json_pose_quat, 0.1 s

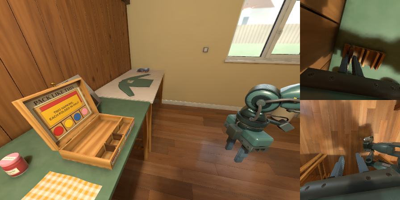R 358 -300 173, -1 1 -100, -100 0 1, 36. L 82 848 48, 1 12 -99, -13 -98 -12, 13. Base. Camera 121 -4 507, 88 -3 -46, -4 -100 0
{"right": {"position": [0.358, -0.300, 0.173], "rotation": [0.002, 0.706, -0.708, -0.007], "gripper": 0.036}, "left": {"position": [0.082, 0.848, 0.048], "rotation": [0.060, -0.996, 0.064, -0.003], "gripper": 0.013}, "base": [0.000, 0.000, 0.000]}

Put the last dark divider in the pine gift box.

{"left": {"position": [0.083, 0.848, 0.048], "gripper": 0.000}}
